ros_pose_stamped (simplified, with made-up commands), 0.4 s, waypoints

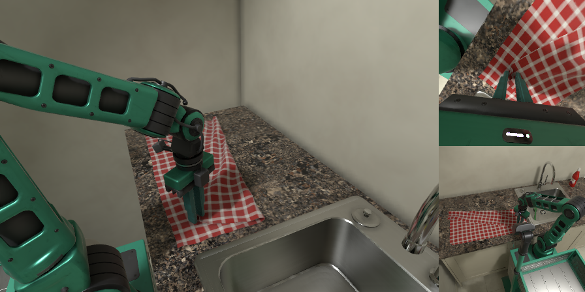R 507 71 932, 0 0 -100, 85 53 0, 20. Camera 396 -430 1444, 30 81 -51, 92 -38 -5
pose: {position: {x: 0.5071, y: 0.0711, z: 0.9324}, orientation: {x: 0.487, y: 0.873, z: 0.001, w: 0.001}}
gripper: {position: 0.0198}

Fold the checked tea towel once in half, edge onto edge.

pose: {position: {x: 0.5023, y: 0.0684, z: 0.9467}, orientation: {x: 0.486, y: 0.874, z: 0.002, w: 0.002}}
gripper: {position: 0.0285}
